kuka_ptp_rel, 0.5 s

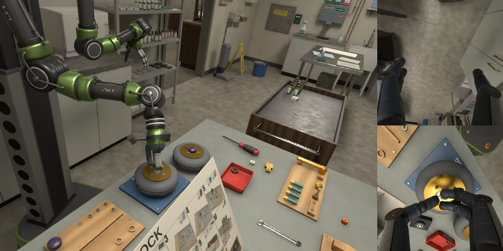R joints -6 13 80 -37 -75 -113, 582 -230 104, 0 0 -100, -54 84 0, 0, tips 0 -10 129, 12 9 131, -12 5 129. L joints 63 -8 118 -43 -111 -86, 166 550 193, 4 13 -99, -98 17 -1, 126, tips 0 75 145, 12 -74 147, -12 -74 147. Torso joints 845. Base. Camera 781 -837 648, -14 85 -50, 97 23 12

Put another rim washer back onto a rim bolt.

R: PTP_REL {A1 0.06, A2 0.14, A3 -0.54, A4 -0.05, A5 0.35, A6 0.19}
